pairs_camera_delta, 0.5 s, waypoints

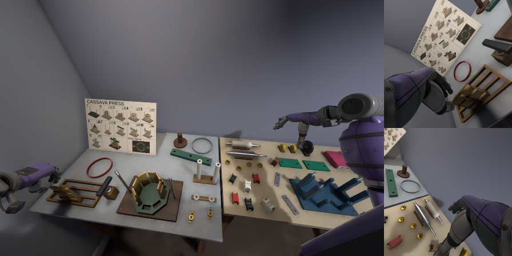R 394 33 527, 0 76 65, -29 -62 73, 96, tips 15 -12 123, 21 106 124, 4 106 125, -13 107 122. L -529 208 473, -38 68 63, -11 64 -76, 18, tips 15 -30 124, 24 -63 126, 6 -63 125, -10 -40 66. Base. Camera 606, 0 -76 -65

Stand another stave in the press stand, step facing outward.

R: position x=+0 y=+0 z=+0 rotation rx=-0.1 ry=+0.0 rz=+0.0 | L: position x=-9 y=+3 z=+10 rotation rx=+0.2 ry=+0.5 rz=+0.3 grip=+1 thumb thumb_x=+0 thumb_y=+0 thumb_z=+0 index index_x=+0 index_y=+0 index_z=+0 middle middle_x=+0 middle_y=+0 middle_z=+0 ring ring_x=+0 ring_y=-1 ring_z=-1 | base forward=+0 left=+0 turn_left=+0.0
